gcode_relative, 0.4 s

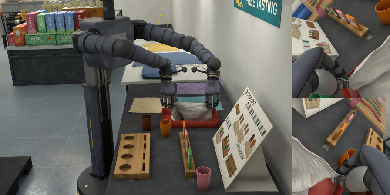R 508 -45 111, 0 1 -100, 69 -72 0, 0, tips 14 40 125, 22 49 125, 4 49 127, -12 47 121, -28 49 109. L 666 65 111, 0 0 -100, -43 90 0, 0, tips 14 -37 125, 20 -49 125, 4 -46 125, -13 -47 121, -27 -49 109. Base. Camera 1505 -1403 785, -61 71 -35, 77 64 -4

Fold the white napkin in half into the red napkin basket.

T1 G91 G1 X5.3 Y-6.9 Z-10.0
T2 G91 G1 X4.9 Y-6.5 Z-10.0
